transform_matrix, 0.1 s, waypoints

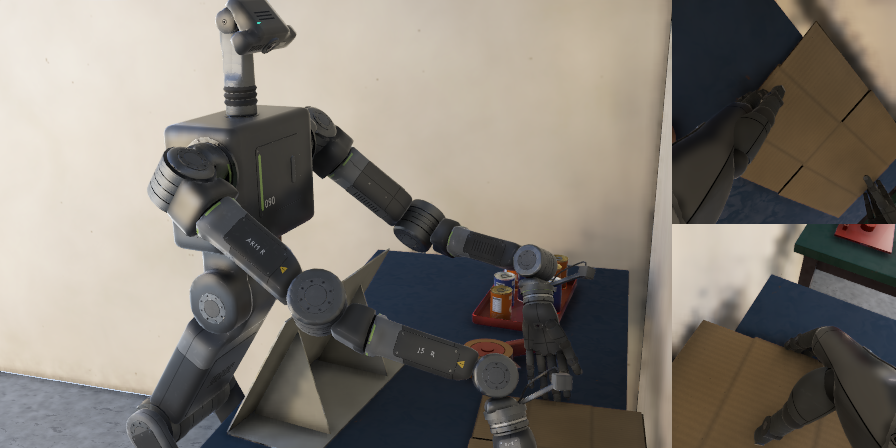R 679 -226 798, 38 32 -87, 19 -95 -26, 96, tips 15 -12 123, 21 106 124, 4 110 125, -13 110 120, -28 105 102. L 588 95 866, 14 -94 -32, -23 -35 91, 33, tips 55 -104 74, 27 -143 97, 3 -160 94, -18 -145 98, -40 -121 88. Base. Camera 893 -1271 1592, -46 84 -30, 88 47 -4
right matrix: 0.906 0.192 0.378 0.679 0.069 -0.946 0.316 -0.226 0.419 -0.260 -0.870 0.798; gripper: 0.096; thumb: 0.015 -0.012 0.123; index: 0.021 0.106 0.124; middle: 0.004 0.110 0.125; ring: -0.013 0.110 0.120; little: -0.028 0.105 0.102
left matrix: 0.963 -0.228 0.142 0.588 0.055 -0.348 -0.936 0.095 0.263 0.909 -0.323 0.866; gripper: 0.033; thumb: 0.055 -0.104 0.074; index: 0.027 -0.143 0.097; middle: 0.003 -0.160 0.094; ring: -0.018 -0.145 0.098; little: -0.040 -0.121 0.088
base: 0.000 0.000 0.000

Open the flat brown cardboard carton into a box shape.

right matrix: 0.906 0.192 0.377 0.678 0.064 -0.943 0.326 -0.221 0.418 -0.271 -0.867 0.816; middle: 0.004 0.104 0.125; ring: -0.014 0.105 0.122; little: -0.028 0.104 0.102
left matrix: 0.960 -0.239 0.143 0.588 0.068 -0.295 -0.953 0.095 0.270 0.925 -0.267 0.867; gripper: 0.031; middle: 0.003 -0.153 0.102; little: -0.040 -0.123 0.085
